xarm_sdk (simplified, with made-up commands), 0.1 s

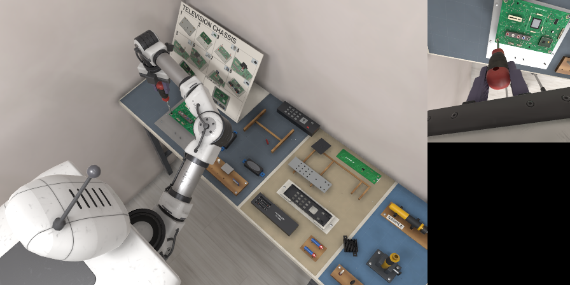R 633 409 193, -3 0 -100, 41 -91 -1, 31. Base. Camera 245 -395 1282, 28 41 -87, 70 -71 -10
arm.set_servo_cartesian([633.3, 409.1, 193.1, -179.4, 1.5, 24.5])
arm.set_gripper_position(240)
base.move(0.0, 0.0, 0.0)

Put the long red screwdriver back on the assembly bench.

arm.set_servo_cartesian([634.5, 400.7, 208.1, -179.6, 1.8, 25.4])
arm.set_gripper_position(165)
